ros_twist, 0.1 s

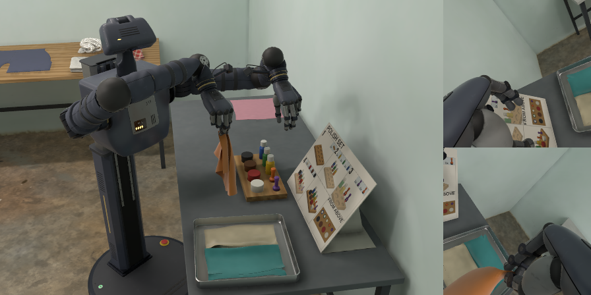R 478 33 387, 8 -3 -100, 97 -24 9, 0, tips 17 33 124, 24 45 124, 6 44 124, -10 43 56, -22 42 51. L 571 228 373, 10 -3 -99, -89 45 -10, 50, tips 15 -14 124, 24 -79 126, 7 -80 125, -10 -40 66, -22 -39 60. Base. Camera 1328 -912 1070, -58 64 -50, 74 67 -1

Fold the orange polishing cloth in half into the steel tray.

right_twist: {linear: {x: 0.000, y: 0.000, z: 0.000}, angular: {x: 0.00, y: 0.00, z: 0.00}}
right_gripper: {position: 0.000}
right_thumb: {thumb_x: 0.000, thumb_y: 0.000, thumb_z: 0.000}
right_index: {index_x: 0.000, index_y: 0.000, index_z: 0.000}
right_middle: {middle_x: 0.000, middle_y: 0.000, middle_z: 0.000}
right_ring: {ring_x: 0.000, ring_y: 0.000, ring_z: 0.000}
right_little: {little_x: 0.000, little_y: 0.000, little_z: 0.000}
left_twist: {linear: {x: -0.001, y: 0.004, z: -0.001}, angular: {x: 0.00, y: 0.00, z: 0.00}}
left_gripper: {position: 0.050}
left_thumb: {thumb_x: 0.000, thumb_y: 0.000, thumb_z: 0.000}
left_index: {index_x: 0.000, index_y: 0.000, index_z: 0.000}
left_middle: {middle_x: 0.000, middle_y: 0.000, middle_z: 0.000}
left_ring: {ring_x: 0.000, ring_y: 0.000, ring_z: 0.000}
left_little: {little_x: 0.000, little_y: 0.000, little_z: 0.000}
cmd_vel: {linear: {x: 0.000, y: 0.000}, angular: {z: 0.46}}
